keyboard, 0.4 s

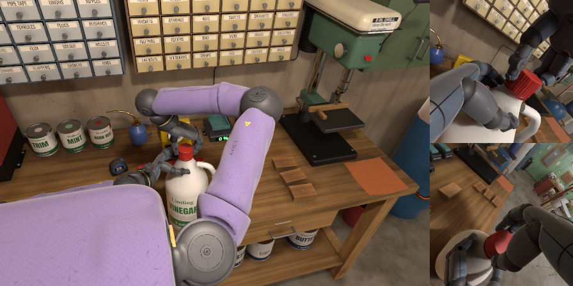R -68 579 657, -4 100 -3, 98 5 21, 38, tips 9 12 105, 26 66 107, 7 66 107. L -76 633 650, 94 26 24, 25 1 -97, 61, tips 16 -3 106, 26 -80 107, 7 -80 107. Camera 918, 2 64 76, 100 -4 0

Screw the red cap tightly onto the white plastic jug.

R> d1 s1 e24 x16 thumb 3 2 -1 L> x15
